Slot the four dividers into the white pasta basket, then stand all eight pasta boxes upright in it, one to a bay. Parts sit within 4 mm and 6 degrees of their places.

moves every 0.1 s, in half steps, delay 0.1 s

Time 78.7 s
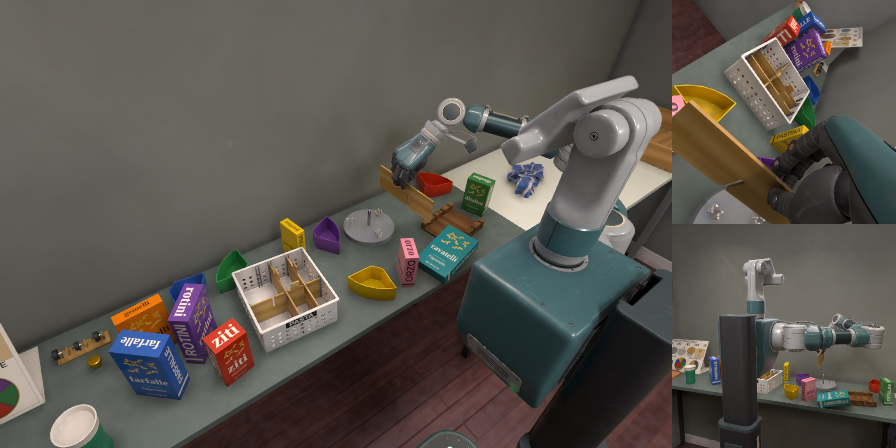C541 R544666485482596520421498438001t515539624i524555626m506555626r490541562l478539556e645629463

R408514438
R408514438500504502500
R406514436500504502500e429502514
R406516436500504502500e424500511
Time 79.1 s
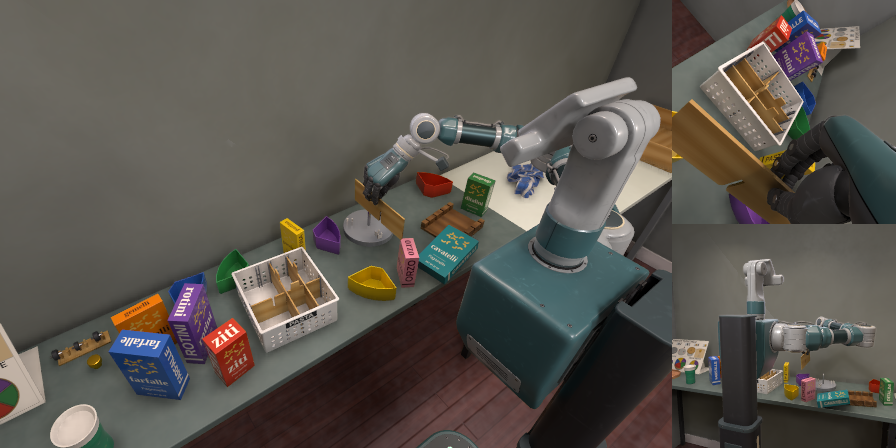C541 R524669472481596520420496441001t515539624i524555626m506555626r490541562l478539556e631630467

R408514438e418498508
R410516438500504502500e419502502
R408514438499504504500e417504498
R408514436499504504500e414502493
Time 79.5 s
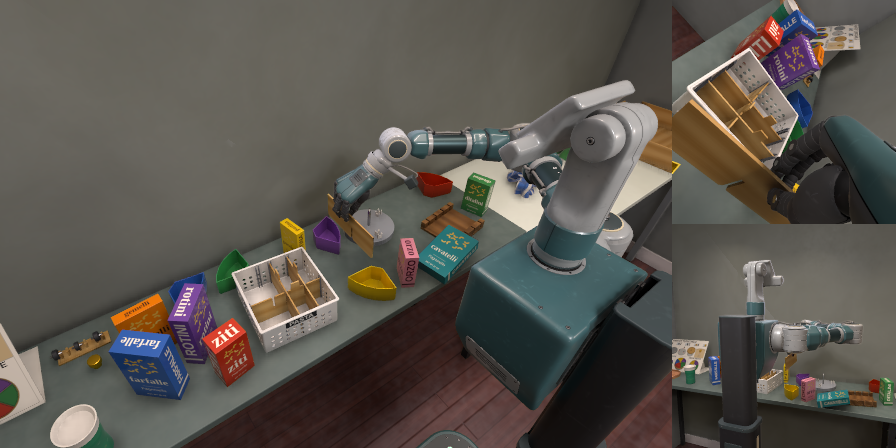C541 R505673459481596520418495443001t515539624i524555626m506555626r490541562l478539556e614629468

R408518436502504502500e409500488
R408516438502504502500
R408514438
R408514438500504502500
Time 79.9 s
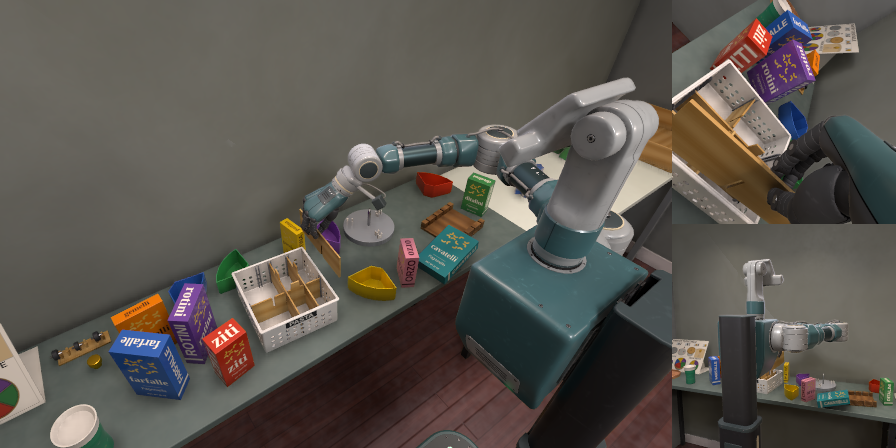C541 R485676446480596520417494445001t515539624i524555626m506555626r490541562l478539556e594629466

R410516438499504504500e410504464
R418520441499504504500
R427522449
R443524459
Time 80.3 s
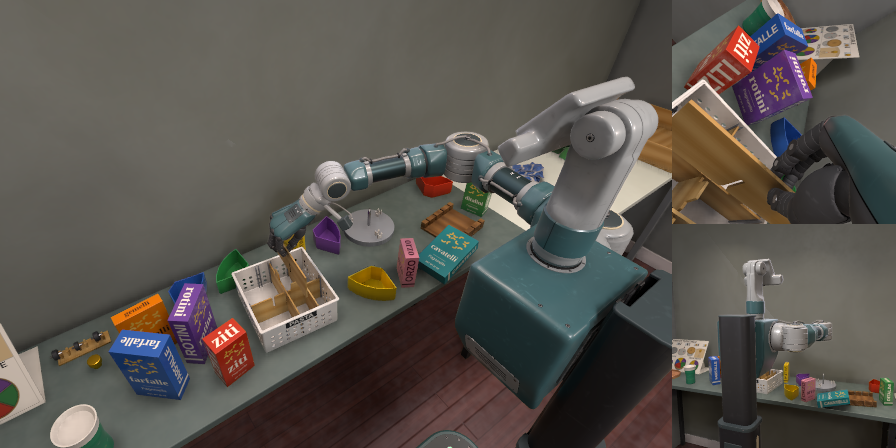C541 R464681432479596520415492447001t515539624i524555626m506555626r490541562l478539556e571631456

R460520472502502502500
R478516483
R491510491
R498504498
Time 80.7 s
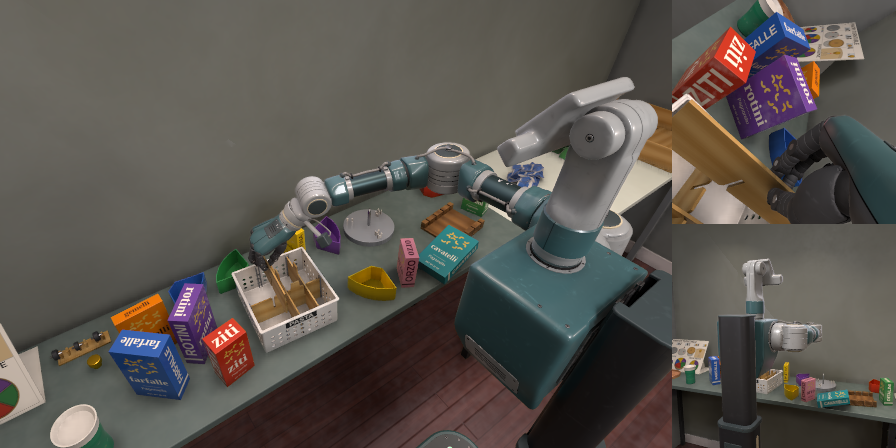C541 R456685427479596520415492448001t515539624i524555626m506555626r490541562l478539556e565633452

hold
R502500498
hold
hold
hold
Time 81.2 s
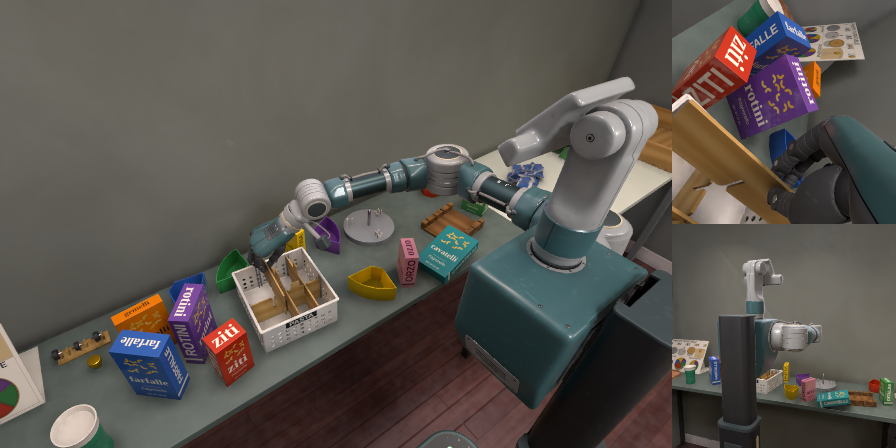C541 R456686427478595520415492448001t515539624i524555626m506555626r490541562l478539556e565634452

hold
R502500498
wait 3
R501510496498500502500
R499522496496498501500
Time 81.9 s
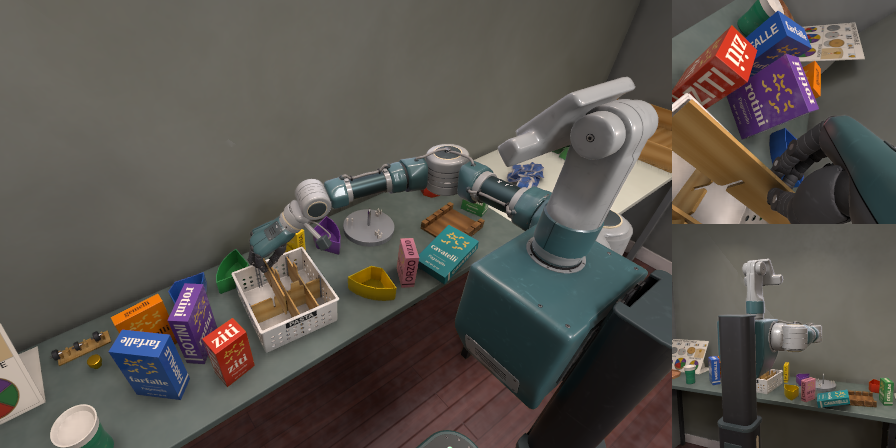C541 R456686427478595520415491448001t515539624i524555626m506555626r490541562l478539556e565634452

R499526496
R499520496
R501512494500500502500
R503510494498500500500
